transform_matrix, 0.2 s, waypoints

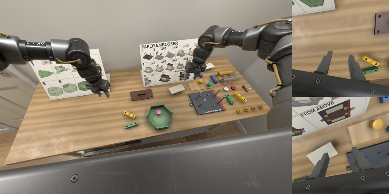R 586 -379 120, 0 1 -100, -6 -100 -1, 58. L 506 187 147, 0 0 -100, -31 -95 0, 40. Base. Camera 118 -9 691, 53 -7 -85, -14 -99 0
right matrix: 0.998 -0.056 0.003 0.586 -0.056 -0.998 0.006 -0.379 0.003 -0.006 -1.000 0.120; gripper: 0.058
left matrix: 0.950 -0.311 0.005 0.506 -0.311 -0.950 -0.002 0.187 0.005 0.000 -1.000 0.147; gripper: 0.040
base: 0.000 0.000 0.000

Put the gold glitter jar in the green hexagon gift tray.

right matrix: 0.999 -0.034 0.002 0.599 -0.034 -0.999 0.008 -0.434 0.002 -0.008 -1.000 0.110
left matrix: 0.950 -0.311 0.004 0.506 -0.311 -0.950 -0.002 0.187 0.005 0.000 -1.000 0.146
